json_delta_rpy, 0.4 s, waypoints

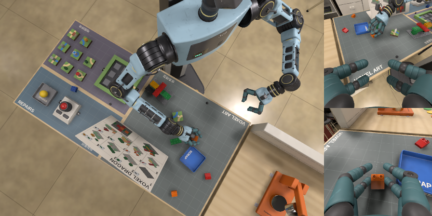R 456 -175 35, 62 52 -59, 64 -77 -1, 22, tips 19 -19 131, 19 19 131, -19 21 132, -19 -23 132. L 412 102 169, 2 -77 -64, -100 -2 0, 34, tips 19 25 109, 19 -25 110, -19 -25 110, -19 25 110. Base. Camera 356 -337 1115, -14 6 -99, 47 88 -1

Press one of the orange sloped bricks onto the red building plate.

{"right": {"position": {"x": -8.5, "y": 12.4, "z": 27.3}, "rotation": {"roll": -0.1, "pitch": 0.1, "yaw": 11.6}, "thumb": {"thumb_x": 0.0, "thumb_y": -0.2, "thumb_z": 0.1}, "index": {"index_x": 0.0, "index_y": 0.2, "index_z": 0.8}, "middle": {"middle_x": 0.0, "middle_y": -8.6, "middle_z": -3.0}, "ring": {"ring_x": 0.0, "ring_y": 9.5, "ring_z": -1.8}}, "left": {"position": {"x": -0.1, "y": 0.0, "z": 0.1}, "thumb": {"thumb_x": 0.0, "thumb_y": -0.1, "thumb_z": 0.0}, "index": {"index_x": 0.0, "index_y": 0.3, "index_z": -0.3}, "middle": {"middle_x": 0.0, "middle_y": 0.2, "middle_z": 0.5}, "ring": {"ring_x": 0.0, "ring_y": 0.5, "ring_z": -0.5}}}
